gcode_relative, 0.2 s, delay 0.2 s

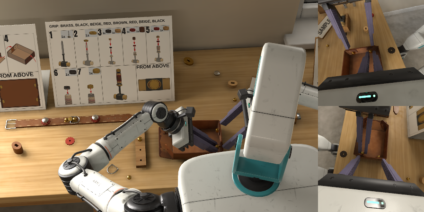R 474 -59 53, 7 51 -86, 99 -13 0, 84. L 442 -10 34, -9 -70 -71, -99 13 0, 13. Base. Camera -490 271 1407, 63 -7 -77, -14 -99 -2

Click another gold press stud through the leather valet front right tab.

T2 G91 G1 X-0.4 Y0.1 Z1.9 A0.0 B0.0 C0.0 S0.1
